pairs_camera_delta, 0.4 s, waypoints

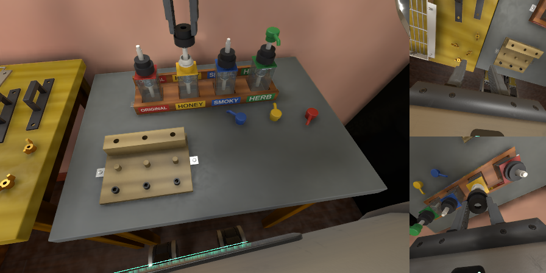R -46 -232 398, 0 55 83, -99 -11 7, 35. L -356 -66 212, 0 56 83, 97 -18 12, 45. Base. Head -11 56. Camera 1211, 0 -56 -83

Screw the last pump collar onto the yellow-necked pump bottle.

R: position x=-1 y=+5 z=+5 rotation rx=-0.3 ry=-0.2 rz=-0.3 grip=-6 | L: position x=+0 y=+0 z=+0 | base forward=+0 left=+0 turn_left=+0.0
